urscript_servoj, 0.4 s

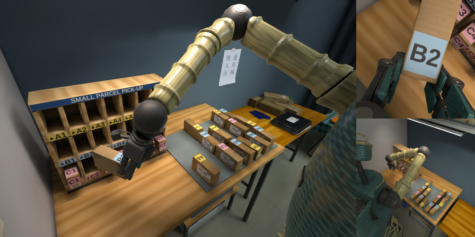R joints 114 9 65 112 -98 -59 88, 639 193 206, 35 11 -93, 31 -95 0, 42. Torso joints 705. Base. Camera 272 433 649, 51 -69 -51, -79 -61 4
servoj([1.9950, 0.1486, 1.1310, 1.9475, -1.7050, -1.0362, 1.5308])
rq_move(159)
set_torso([0.705])
set_base([0.000, 0.000, 0.0000])

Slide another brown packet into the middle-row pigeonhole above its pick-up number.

servoj([1.9695, -0.0427, 1.1802, 1.6614, -1.4921, -1.2152, 1.8073])
rq_move(168)
set_base([0.000, 0.000, 0.0004])
